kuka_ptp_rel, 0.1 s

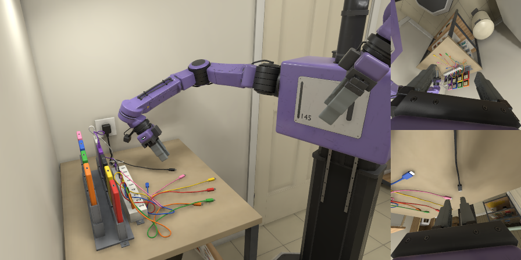R joints 104 83 57 83 -22 -116 -99, 378 -478 852, -35 43 -83, -73 -68 -4, 23. L joints 152 61 68 129 -21 -81 18, 348 98 1158, 17 -48 -86, 94 34 0, 94. Torso joints 712. Base. Camera 926 333 1343, -61 -70 -37, -74 67 -3

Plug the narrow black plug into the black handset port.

R: PTP_REL {A1 -2.23, A2 -3.82, A3 -2.11, A4 -4.35, A5 5.80, A6 -3.73, A7 1.68}
